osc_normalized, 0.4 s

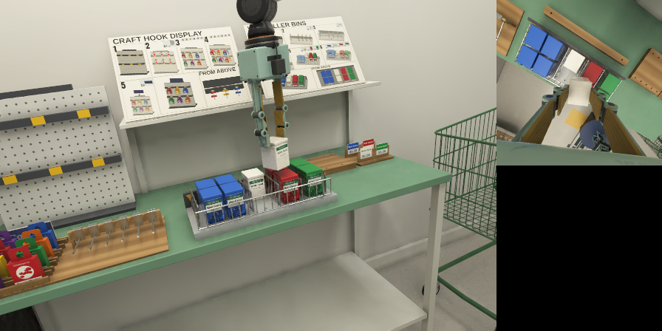R 607 671 224, 0 -2 -100, 39 -92 1, 55. Base. Camera -180 981 425, 91 -26 -32, -31 -94 -12

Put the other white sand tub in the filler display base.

[-0.062, 0.297, -0.284, -0.003, 0.003, -0.534, 0.52, 0.000, 0.000, 0.000]
